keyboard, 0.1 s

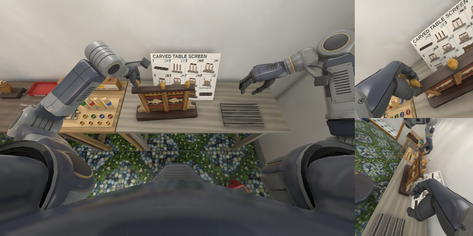R 309 399 341, -9 100 1, -98 -9 17, 33, tips 14 23 124, 23 71 125, 6 71 125, -10 40 66, -21 39 60. L -192 418 408, 0 100 0, 7 0 -100, 13, tips 14 -31 125, 24 -59 126, 6 -61 125, -10 -42 56, -22 -42 51. Base. Head 0 62. Camera 707, 0 88 47, 100 0 0

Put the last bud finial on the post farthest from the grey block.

R> x1 L> a1 x13
